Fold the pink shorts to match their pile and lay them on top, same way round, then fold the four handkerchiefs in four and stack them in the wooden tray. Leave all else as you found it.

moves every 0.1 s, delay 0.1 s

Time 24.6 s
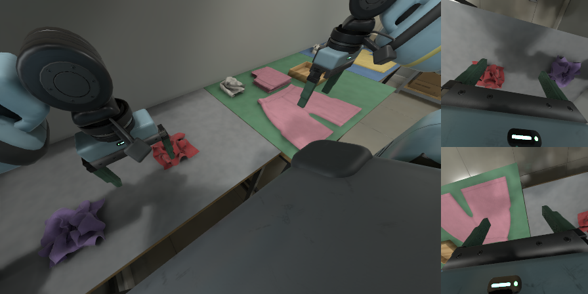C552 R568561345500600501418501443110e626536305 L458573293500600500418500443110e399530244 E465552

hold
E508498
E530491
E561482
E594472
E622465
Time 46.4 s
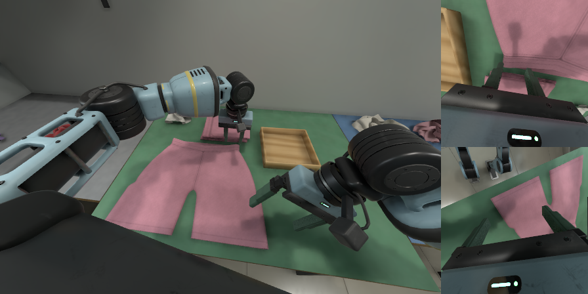C548 R528585276455589495413458527110e614573247 L513604351500600500401500514046e442547318 E517549

R489503493501495491500e493475520
R492504494502496491500e494475517
R495505495502497491500e494476515
R497505495501497491500e493477514
R499505496501497491500e492477513
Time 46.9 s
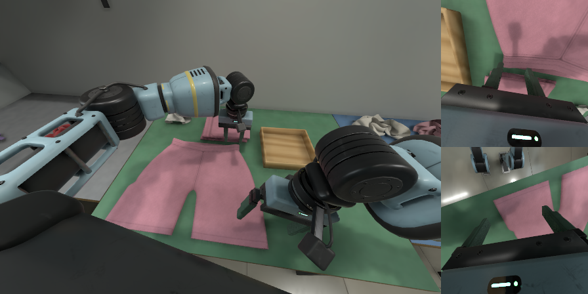C548 R523587273472596495405474519110e610560257 L513604351500600500401500514046e442547318 E517549

R501505496502498491500e493478511
R502505497502499492500e493480509
R503504498502499493500e494481507
R503504498501499493500e496482506
R504504498501499493500e494484506
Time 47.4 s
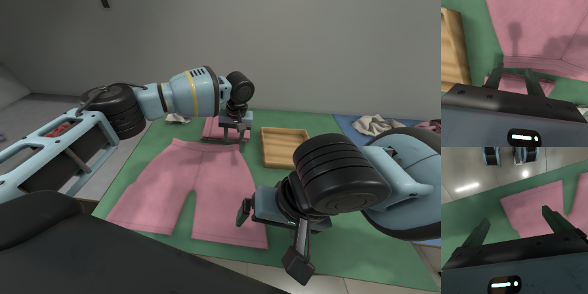C548 R523590271487599497402488515110e606548263 L513604351500600500401500514046e442547318 E517549

R504504499501499494500e495486505
R504503500501500495500e498488503
R504502500501500496500e497489502
R503502500501500497500e496491502
R502502499501500497500e499494502
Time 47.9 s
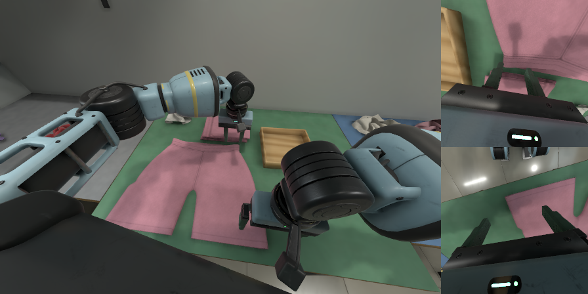C548 R525592270497600499401498514110e604541265 L513604351500600500401500514046e442547318 E517549

R502501500e498496501
hold
hold
hold
R500505500500500499491 L501500500
R500511500500500499474 L503501500
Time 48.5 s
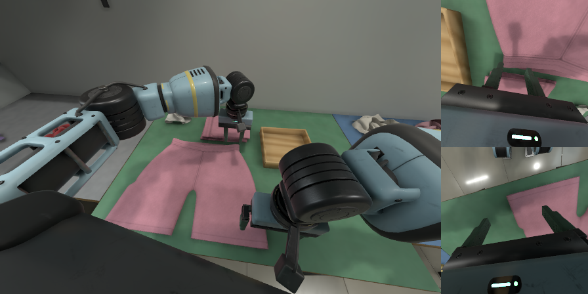C548 R526592270500600500401500514110e604539265 L513604351500600500401500514046e442547318 E517549

R500518500 L504503500
R501523500500500500476 L505506500
R501525499 L505509500
R500524500501500500479 L503510500
R500525500 L502512500
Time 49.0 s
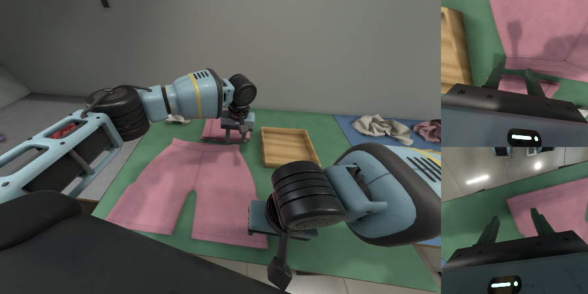C548 R526602270501600500401501515066e603545265 L515606351500600500401500514046e445548318 E517549

R500525500500499500494 L502514500
R501524500 L501517500
R500524500e499511499 L500519500
R500519500 L500518500
R500512500 L500513500
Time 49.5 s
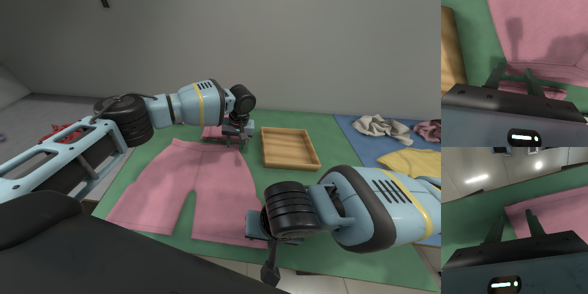C548 R526615270500600500401500514046e603553265 L515615351500600500401500514046e446552317 E517549

R500506500 L500507500
hold
hold
R499503500500500500495 L498502500500500500495
R498503500500500499490 L497501500500500500491
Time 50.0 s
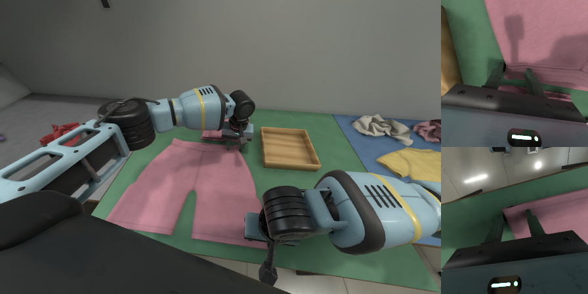C548 R526618271500600500401500514046e603554264 L516618351500600500401500514046e446554317 E517549

R498503500 L497501501
R498503500499500499494 L498501501499500500494
R498503500 L497501501
R498503500500500500496 L497502500500500500495
R497503500 L497501500
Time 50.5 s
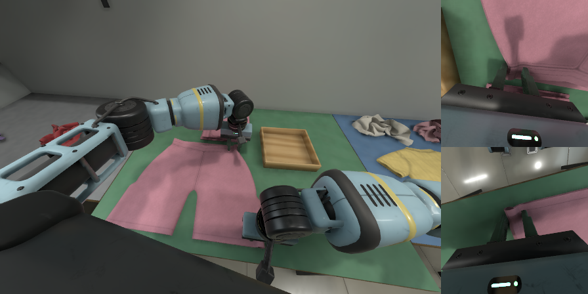C548 R525618271500600500401500514030e602555265 L514618352500600500401500514031e445554317 E517549

R497503500499500499495 L497501501500500500495
R497503500 L497501501
R498503500500500499496 L497502501500500500495
R498503500 L497502501
R498503500499501500495 L496501501500500500495
